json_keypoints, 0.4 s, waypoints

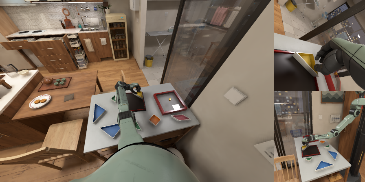R 790 148 89, 4 -45 -89, 89 -39 24, 14, tips 20 39 148, 31 72 150, 8 73 150, -13 49 79. Base. Camera 109 16 831, 68 14 -72, 20 -98 0
{"arm": {"points": [785.0, 202.4, 196.2, 774.8, 154.6, 85.3, 805.2, 141.4, 93.5], "thumb": [19.8, 39.4, 148.4], "index": [30.7, 72.3, 149.7], "middle": [7.6, 73.0, 150.0], "ring": [-13.4, 48.8, 79.4]}, "base": [0.0, 0.0, 0.000]}

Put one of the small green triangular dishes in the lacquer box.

{"arm": {"points": [655.6, 148.6, 201.8, 637.6, 125.9, 84.0, 665.7, 106.5, 88.5], "thumb": [19.9, 39.1, 148.4], "index": [30.8, 72.2, 149.7], "middle": [7.6, 73.1, 150.0], "ring": [-13.5, 48.8, 79.5]}}
